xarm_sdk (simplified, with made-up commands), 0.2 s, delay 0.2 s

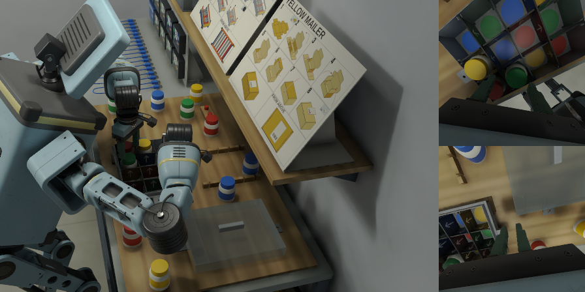R 335 -341 131, 0 0 -100, -35 -94 0, 18. L 319 -78 117, 1 0 -100, -90 -43 -1, 68. Base. Camera -316 -1271 1208, 51 59 -62, 79 -60 8
right.set_servo_cartesian([334.9, -340.9, 130.6, -179.8, 0.2, -20.2])
right.set_gripper_position(140)
left.set_servo_cartesian([319.0, -77.7, 116.7, -179.5, -0.2, -64.7])
left.set_gripper_position(527)
base.move(0.0, 0.0, 0.0)

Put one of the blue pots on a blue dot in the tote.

right.set_servo_cartesian([334.8, -340.7, 130.9, -179.8, 0.2, -20.2])
left.set_servo_cartesian([374.5, -23.4, 127.2, -179.5, -0.2, -54.7])
